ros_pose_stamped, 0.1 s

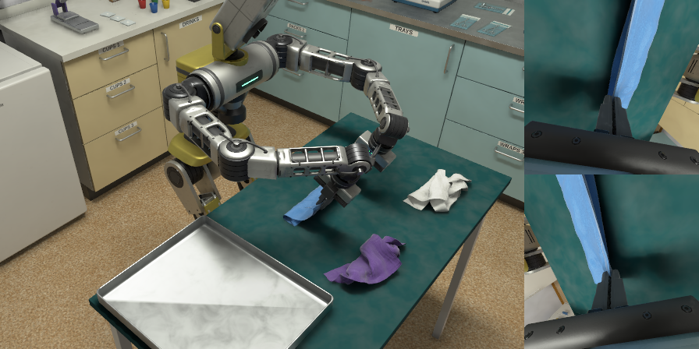R 469 -115 75, -40 0 -91, 91 -1 -40, 2. L 465 84 69, -40 1 -92, -92 1 40, 2. Base. Camera 1016 -1039 1003, -50 61 -62, 77 64 1
right_pose: {position: {x: 0.4694, y: -0.1151, z: 0.0750}, orientation: {x: -0.695, y: -0.688, z: 0.145, w: 0.147}}
right_gripper: {position: 0.0020}
left_pose: {position: {x: 0.4648, y: 0.0838, z: 0.0690}, orientation: {x: 0.687, y: -0.698, z: -0.144, w: 0.142}}
left_gripper: {position: 0.0020}
base: {forward: 0.0000, left: 0.0000, turn_left: 0.000}

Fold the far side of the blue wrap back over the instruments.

right_pose: {position: {x: 0.4768, y: -0.1152, z: 0.0657}, orientation: {x: -0.695, y: -0.687, z: 0.148, w: 0.151}}
right_gripper: {position: 0.0030}
left_pose: {position: {x: 0.4707, y: 0.0837, z: 0.0613}, orientation: {x: 0.686, y: -0.696, z: -0.153, w: 0.148}}
left_gripper: {position: 0.0030}
